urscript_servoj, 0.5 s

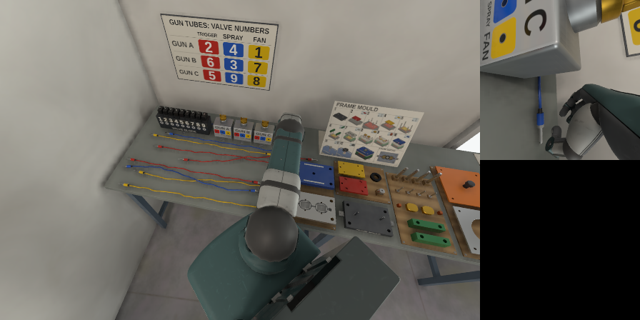R joints 52 91 45 -4 -48, 517 -612 42, -15 -53 -83, 96 -27 0, 12, tips 17 28 106, 18 66 107, 6 43 74. Torso joints 832. Base. Head -37 55. Camera -2 130 953, 46 -34 -82, -60 -80 0
servoj([0.9100, 1.5845, 0.7886, -0.0721, -0.8337])
rq_move(224)
set_thumb([0.017, 0.028, 0.106])
set_index([0.018, 0.066, 0.107])
set_middle([0.006, 0.043, 0.074])
set_torso([0.832])
set_base([0.000, 0.000, 0.0000])
set_head([-0.6379, 0.9606])

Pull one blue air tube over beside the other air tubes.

servoj([0.9090, 1.6867, 0.6650, -0.0498, -0.8269])
rq_move(223)
set_thumb([0.017, 0.027, 0.107])
set_index([0.018, 0.066, 0.108])
set_middle([0.006, 0.043, 0.075])
set_base([0.000, 0.000, -0.0002])
